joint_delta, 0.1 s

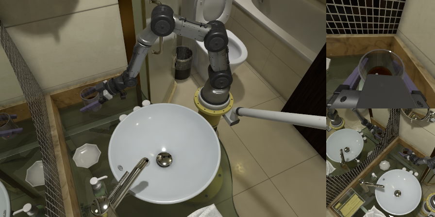R joints 25 16 47 95 -16 -42 7, 537 -201 887, 87 -20 -45, -23 -97 0, 73. Camera 487 531 1670, -25 -56 -79, -91 41 0

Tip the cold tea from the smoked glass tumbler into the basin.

R499439462534460563531494
